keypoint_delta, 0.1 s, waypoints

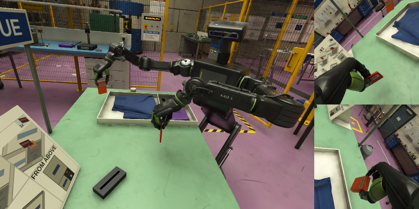R -309 364 935, -8 99 7, -70 -1 -72, 29, tips 14 17 124, 15 76 125, 6 46 63, -10 43 56, -22 42 51. L 52 391 563, 0 100 0, 100 0 -4, 0, tips 15 -38 124, 22 -54 126, 7 -54 125, -10 -43 56, -22 -42 51. Base. Camera 524, 4 46 89, 100 -9 0

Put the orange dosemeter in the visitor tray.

R517495502485499494507500515t502525494i503476494m500500500r500500500l500500500 L504498507495500501504500500t503477491i498513495m499511495r500501500l500500500 B500500500
